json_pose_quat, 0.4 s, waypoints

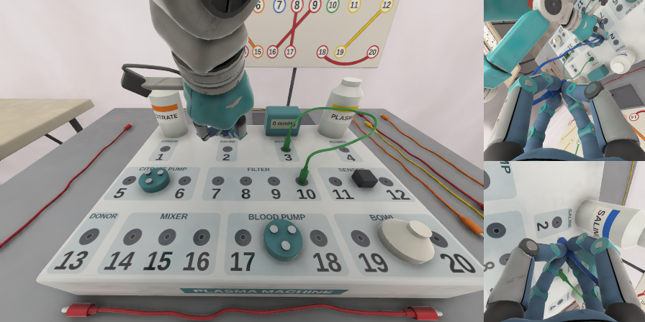R 409 28 915, 59 1 -81, 57 -71 41, 4, tips 0 -6 118, 14 0 122, 0 11 121, -6 0 118. L 472 83 1245, -43 -43 -79, -10 89 -43, 6, tips 0 5 122, 14 0 121, 0 -14 122, -5 0 123. Base. Head 0 41. Camera 161 0 1052, 75 0 -66, 0 -100 0
{"right": {"position": [0.409, 0.028, 0.915], "rotation": [0.113, 0.879, 0.362, 0.288], "gripper": 0.004, "thumb": [0.000, -0.006, 0.118], "index": [0.014, 0.000, 0.122], "middle": [0.000, 0.011, 0.121], "ring": [-0.006, 0.000, 0.118]}, "left": {"position": [0.472, 0.083, 1.245], "rotation": [0.229, 0.000, -0.946, 0.230], "gripper": 0.006, "thumb": [0.000, 0.005, 0.122], "index": [0.014, 0.000, 0.121], "middle": [0.000, -0.014, 0.122], "ring": [-0.005, 0.000, 0.123]}, "base": [0.000, 0.000, 0.000], "head": [0.001, 0.716]}

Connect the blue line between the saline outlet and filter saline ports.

{"right": {"position": [0.433, 0.029, 0.902], "rotation": [0.075, 0.907, 0.368, 0.189], "gripper": 0.000, "thumb": [0.001, -0.002, 0.117], "index": [-0.010, 0.002, 0.107], "middle": [0.003, -0.008, 0.109], "ring": [0.008, 0.000, 0.109]}, "left": {"position": [0.454, 0.130, 1.195], "gripper": 0.000, "thumb": [0.000, -0.007, 0.114], "index": [-0.002, 0.000, 0.112], "middle": [0.001, 0.002, 0.112], "ring": [0.015, 0.000, 0.108]}}
